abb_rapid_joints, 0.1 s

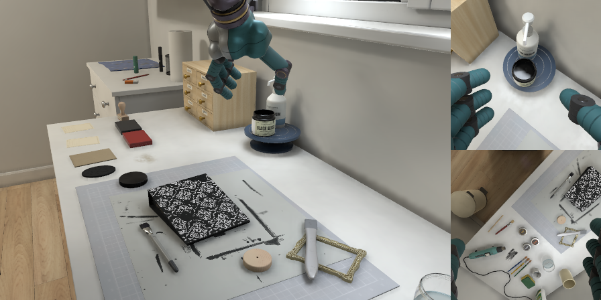R joints -38 45 -21 72 -4 72 -67, 736 64 515, 0 0 -100, 0 100 0, 202, tips 0 -119 232, 37 116 235, 0 116 235, -37 116 235. L joints 34 46 12 88 89 -52 31, 708 724 228, 8 61 -79, 99 -13 0, 115, tips 0 72 232, 37 -70 234, 0 -71 235, -37 -70 235. Torso joints 211. Camera 964 -273 465, -30 87 -39, 95 32 0
T_ROB_R: MoveAbsJ [-37.7,44.8,-21.2,72.2,-4.1,72.4,-67.2], vmax, fine, tool0;
T_ROB_R: g_MoveTo 201.7;
T_ROB_R: Set_thumb [0.0,-119.1,232.1];
T_ROB_R: Set_index [36.8,116.4,234.7];
T_ROB_R: Set_middle [0.0,116.4,234.7];
T_ROB_R: Set_ring [-36.8,116.4,234.7];
T_ROB_L: MoveAbsJ [34.5,46.5,11.8,88.4,88.5,-52.1,30.6], vmax, fine, tool0;
T_ROB_L: g_MoveTo 114.7;
T_ROB_L: Set_thumb [0.0,72.4,231.8];
T_ROB_L: Set_index [36.8,-69.9,234.4];
T_ROB_L: Set_middle [0.0,-70.7,234.5];
T_ROB_L: Set_ring [-36.8,-69.9,234.5];
Set_torso [211.0];

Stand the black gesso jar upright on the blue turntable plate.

Stop;
